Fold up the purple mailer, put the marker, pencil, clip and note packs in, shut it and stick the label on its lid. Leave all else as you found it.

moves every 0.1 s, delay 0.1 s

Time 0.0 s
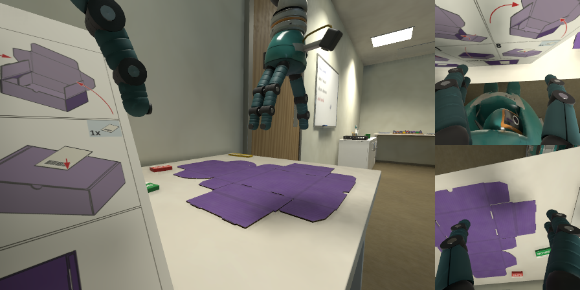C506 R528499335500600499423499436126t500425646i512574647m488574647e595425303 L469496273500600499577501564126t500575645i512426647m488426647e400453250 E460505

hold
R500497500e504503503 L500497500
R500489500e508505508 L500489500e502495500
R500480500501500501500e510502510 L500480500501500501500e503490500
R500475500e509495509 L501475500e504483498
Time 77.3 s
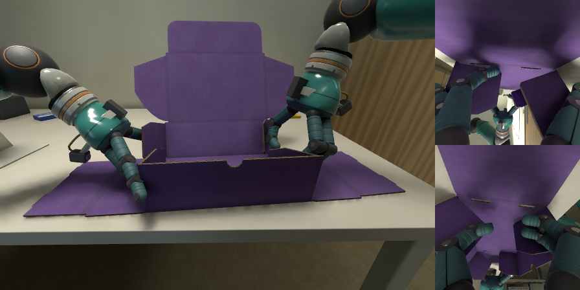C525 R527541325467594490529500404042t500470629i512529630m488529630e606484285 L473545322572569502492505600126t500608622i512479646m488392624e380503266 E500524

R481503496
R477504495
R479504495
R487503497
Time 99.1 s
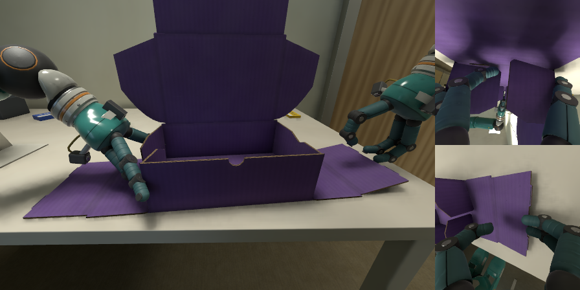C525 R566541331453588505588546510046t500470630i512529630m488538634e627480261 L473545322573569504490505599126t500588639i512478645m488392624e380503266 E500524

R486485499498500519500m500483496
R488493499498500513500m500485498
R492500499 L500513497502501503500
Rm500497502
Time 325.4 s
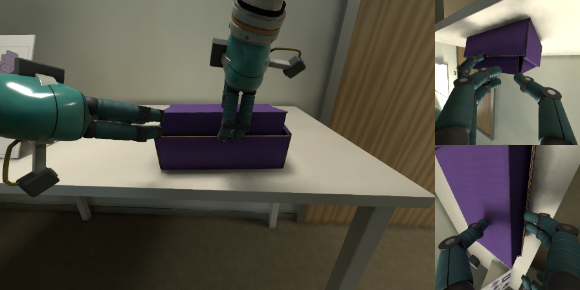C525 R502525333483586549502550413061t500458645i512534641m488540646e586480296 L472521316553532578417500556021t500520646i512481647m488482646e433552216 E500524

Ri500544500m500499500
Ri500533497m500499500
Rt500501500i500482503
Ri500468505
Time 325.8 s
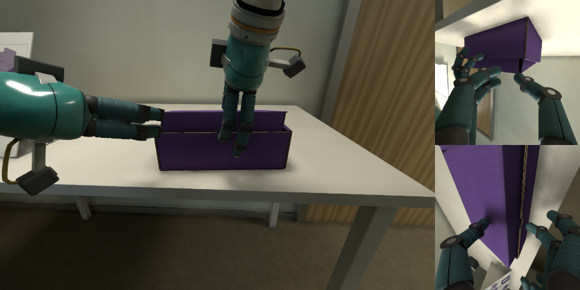C525 R502525333484586548503549413080t500459646i512572642m488540647e586480296 L472521316553532578417501556021t500520646i512481647m488482646e433552215 E500524

Ri500469504
Ri500482501
hold
hold
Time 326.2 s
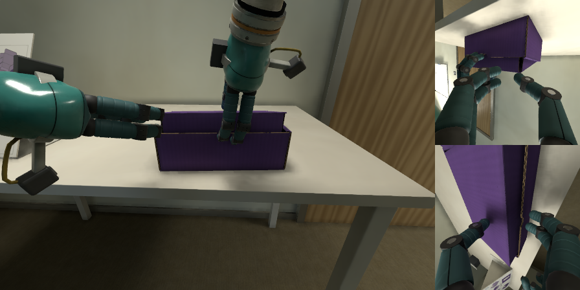C525 R502525333483586549502550413065t500460646i512545646m488540646e586480296 L472521316553532578417500556021t500520646i512481647m488482646e433552215 E500524

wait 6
L500501500
hold
hold
R500505498
R501509496
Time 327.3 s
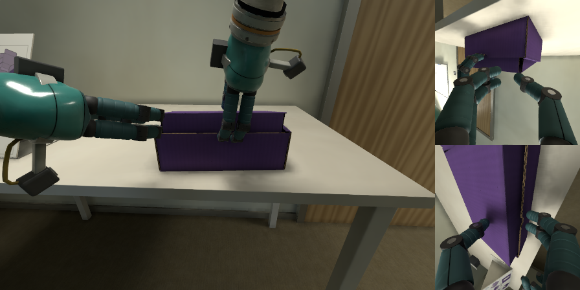C525 R502525333483586549502550413063t500460646i512540647m488540646e586480296 L472521316553532578417500556021t500520646i512481647m488482646e433552215 E500524

R501509497
R501508498499500500500
R501506499t500502499
hold
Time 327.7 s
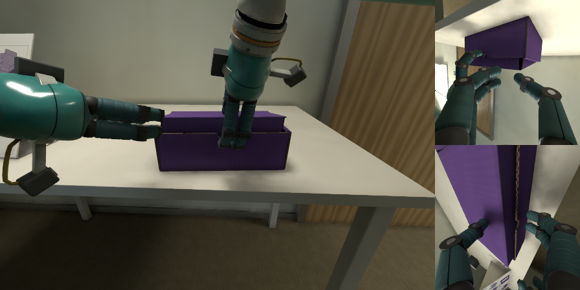C525 R502528332483585549502550414064t500458646i512540647m488540646e587482295 L472521316553532578417500556021t500520646i512481647m488482646e433552215 E500524

hold
Rt500503500
R500502500
R500505499t500504500
R501508499
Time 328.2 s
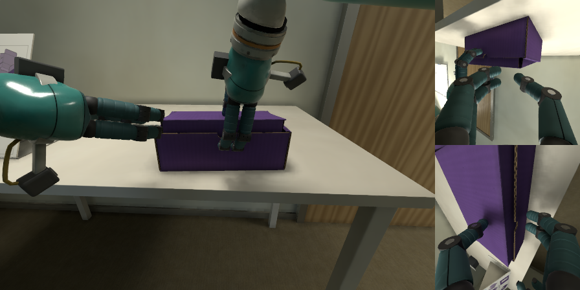C525 R502529331483586549502550413065t500458645i512540647m488540646e587482295 L472521316553532578417500556021t500520646i512481647m488482646e433552215 E500524

R500510499t500504500
R500511499
R500511499t500504500
R500509499t500504500
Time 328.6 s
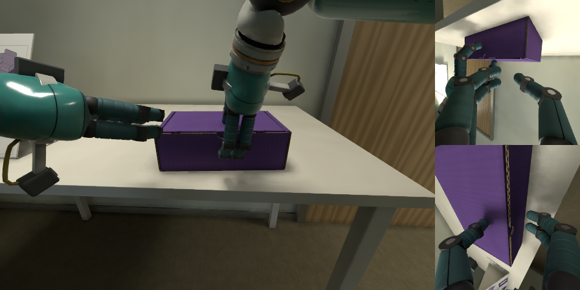C525 R502533331483586549502550413064t500459645i512540647m488540646e587485294 L472521316553532578417500556021t500520646i512481647m488482646e433552215 E500524

R500506500
Rt500505500
hold
hold
R500492500t500506500 Lt500508500i500492500m500492501
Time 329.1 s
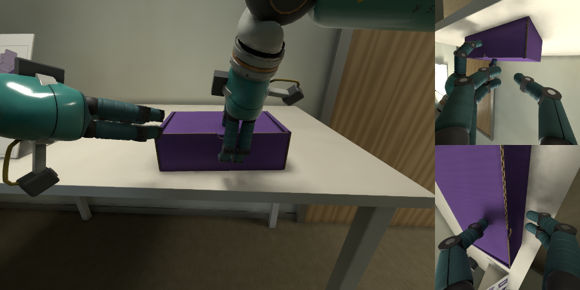C525 R502534331483585550502551414064t500458645i512540647m488540646e587486294 L472521316553532578417500556021t500520646i512481647m488482646e433552215 E500524

R499479500 Lt500516500i500484500m500484501
R498462501t500503500e498476505 Lm500485500
R502453499t500498500e502470504
R517456491498497501500t500496500
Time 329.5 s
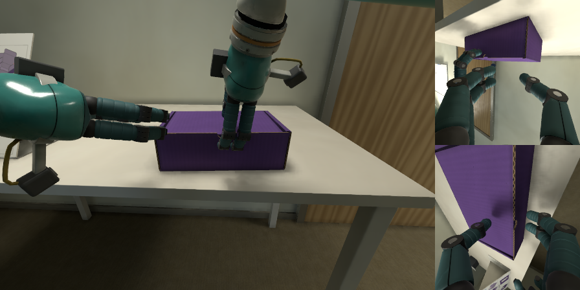C525 R502526331483586549502550413059t500463645i512540647m488540646e586481295 L472521316553532578417500556045t500532646i512469647m488470647e433552215 E500524

R534467483497493501500
R546477478497491501500
R550485476496491501500
R550489475496492501500
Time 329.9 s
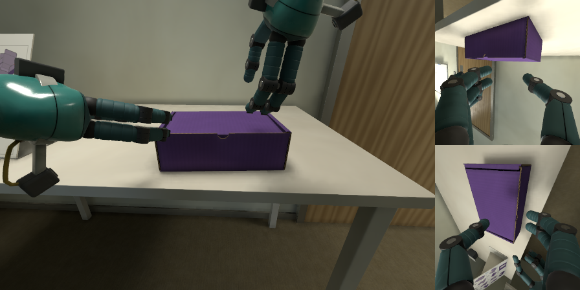C525 R515510324478587544509547412063t500460645i512540647m488540646e601471289 L472521316553532578417500556053t500535646i512466647m488466646e433552215 E500524

R551491475496492501500
R552492475495491501500e549475440
R551493475495491501500e541469435
R552494475496492501500e532465429
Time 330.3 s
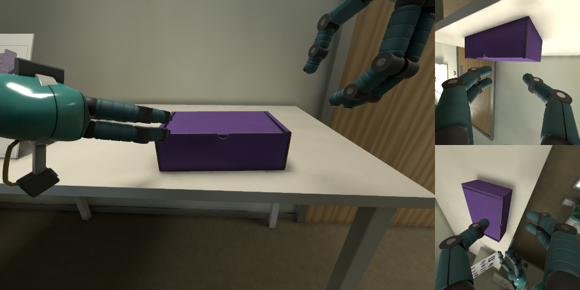C525 R537506313471589536520542411063t500460645i512540647m488540646e624463267 L472521316553532578417500556053t500535646i512465647m488465646e433552215 E500524

R551494475496492500500e521458427
R552494475496492500500
R552495475496491500500
R552494475496491500500
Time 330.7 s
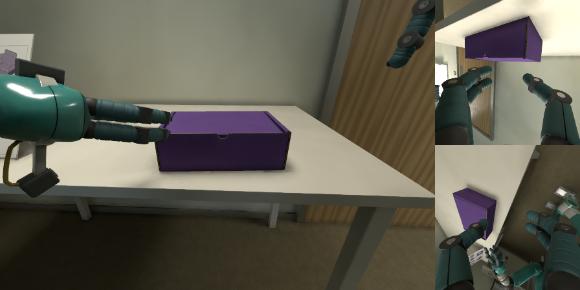C525 R560503302466590526530537412063t500460645i512540647m488540646e633444235 L472521316553532578417500556053t500535646i512465647m488465646e433552215 E500524

R548496476496492500500 L498500502501501501500
R530497485497495500500 L486500509506506508500
L473498517512511516500
L465494518515513519500
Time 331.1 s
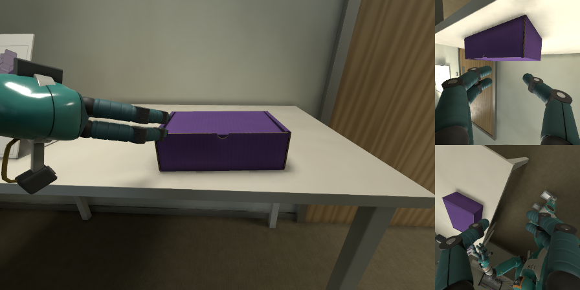C525 R579501293463591519539533414063t500460645i512540647m488540646e629431215 L469521318555532577420494559053t500535646i512465647m488465646e428551217 E500524

L463490512516514519500
L463487505516514519500
L463486499516514519500
L465484494516514519500
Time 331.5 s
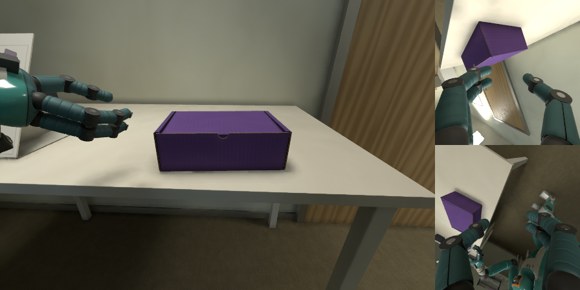C525 R579501293464591518539533414063t500460645i512540647m488540646e629431215 L454517323561531573440458568053t500535646i512465647m488465646e402543223 E500524

L467483491516514519500
L468482487516514519500
L469482484515514519500
L471482482515514520500e480481491
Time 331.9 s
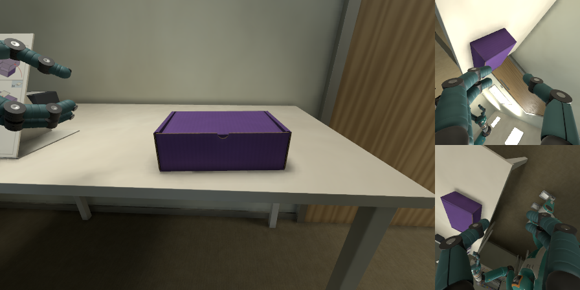C525 R579501293464591518539533414063t500460645i512540647m488540646e629431215 L439510319567533567471429564053t500535646i512465647m488465646e384532220 E500524

L472481481516514520500
L473481480516514519500
L476483481514513518500
L485489488509508511500
